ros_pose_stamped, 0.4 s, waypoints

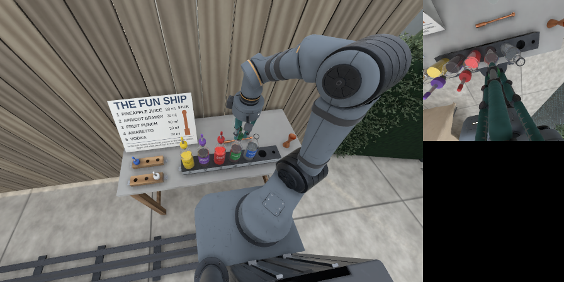R 390 -25 269, 0 0 -100, 49 -87 0, 30. Camera 8 157 840, 54 -8 -84, -15 -99 0
pose: {position: {x: 0.3897, y: -0.0247, z: 0.2694}, orientation: {x: -0.967, y: -0.255, z: -0.001, w: 0.002}}
gripper: {position: 0.0297}

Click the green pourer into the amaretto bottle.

pose: {position: {x: 0.3891, y: -0.0234, z: 0.2587}, orientation: {x: -0.967, y: -0.256, z: 0.002, w: 0.002}}
gripper: {position: 0.0180}
